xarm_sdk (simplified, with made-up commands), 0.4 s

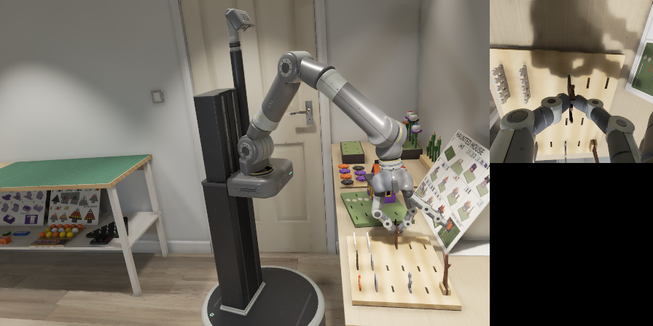R 617 -257 88, 11 -10 -99, 97 24 8, 1, tips 0 -13 176, 30 122 160, 0 11 179, -30 123 159. Base. Camera 685 -1289 649, -45 84 -31, 89 43 -12
arm.set_servo_cartesian([617.1, -256.6, 88.0, 175.4, 7.2, 103.3])
arm.set_gripper_position(7)
arm.move_thumb(0.0, -13.3, 176.3)
arm.move_index(30.3, 121.5, 159.9)
arm.move_middle(0.0, 11.3, 178.6)
arm.move_ring(-30.3, 122.9, 158.7)
base.move(0.0, 0.0, 0.0)

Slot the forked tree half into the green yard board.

arm.set_servo_cartesian([617.4, -256.6, 98.0, 175.4, 7.2, 103.3])
arm.set_gripper_position(0)
arm.move_thumb(0.0, -0.2, 169.6)
arm.move_index(30.3, 115.3, 165.0)
arm.move_middle(0.0, -10.0, 167.1)
arm.move_ring(-30.3, 115.7, 164.9)
